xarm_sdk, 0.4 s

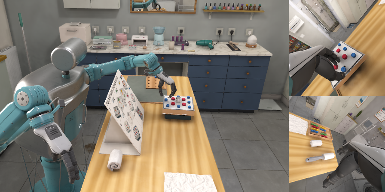R 465 -553 1073, 0 0 -100, 87 -50 0, 96, tips 15 -12 123, 21 106 124, 4 106 125. L 622 268 948, 0 0 -100, -100 -1 0, 36, tips 15 -21 125, 23 -72 126, 6 -71 125. Base. Camera 836 -1047 1588, -23 87 -44, 97 26 1
right.set_servo_cartesian([465.3, -552.7, 1072.5, 180.0, 0.0, 59.9])
right.set_gripper_position(850)
right.move_thumb(15.0, -12.0, 123.1)
right.move_index(21.2, 105.6, 124.3)
right.move_middle(4.0, 106.3, 125.3)
left.set_servo_cartesian([621.6, 268.3, 948.0, -179.8, -0.2, -89.7])
left.set_gripper_position(315)
left.move_thumb(15.1, -20.7, 124.6)
left.move_index(23.4, -71.6, 125.5)
left.move_middle(6.2, -70.8, 125.4)
base.move(0.0, 0.0, 0.0)

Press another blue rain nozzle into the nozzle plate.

right.set_servo_cartesian([465.5, -552.6, 1072.2, 180.0, 0.0, 59.9])
left.set_servo_cartesian([621.6, 268.2, 948.0, -179.8, -0.2, -89.7])
left.set_gripper_position(198)
left.move_thumb(15.2, -29.1, 123.7)
left.move_index(23.4, -63.5, 124.5)
left.move_middle(6.2, -64.0, 124.3)
